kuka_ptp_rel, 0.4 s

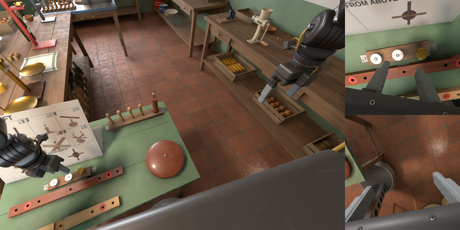R joints -13 122 15 129 -69 24 142, 353 -462 354, 0 0 -100, 0 -100 0, 110. L joints 95 54 -124 118 -62 -10 -48, 407 373 107, -1 0 -100, -31 -95 1, 48. Torso joints 815. Base. Camera 121 -19 702, 58 -17 -80, -28 -96 0

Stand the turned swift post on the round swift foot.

R: PTP_REL {A1 0.02, A2 0.21, A3 0.21, A4 0.19, A5 0.04, A6 0.15, A7 0.34}
L: PTP_REL {A1 -0.47, A2 0.93, A3 -1.14, A4 -0.79, A5 1.45, A6 -0.58, A7 -5.55}
